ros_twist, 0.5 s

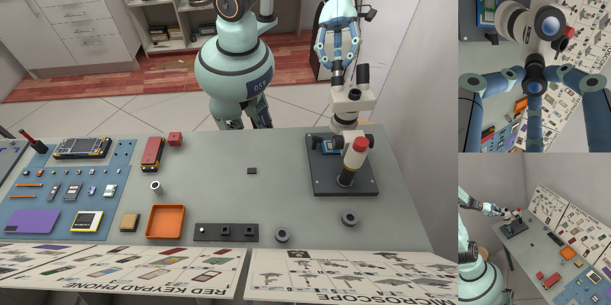R 403 -39 1101, 50 -50 -71, 28 -68 68, 25, tips 0 -20 146, 17 10 146, -18 11 146. Base. Camera 682 -597 1514, -52 33 -79, 67 74 -13

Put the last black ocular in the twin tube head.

twist: {linear: {x: 0.014, y: -0.011, z: -0.020}, angular: {x: 0.00, y: 0.00, z: -0.03}}
gripper: {position: 0.010}
thumb: {thumb_x: 0.000, thumb_y: 0.000, thumb_z: 0.000}
index: {index_x: 0.000, index_y: 0.000, index_z: 0.000}
middle: {middle_x: 0.000, middle_y: 0.000, middle_z: 0.000}
cmd_vel: {linear: {x: 0.000, y: 0.000}, angular: {z: 0.000}}
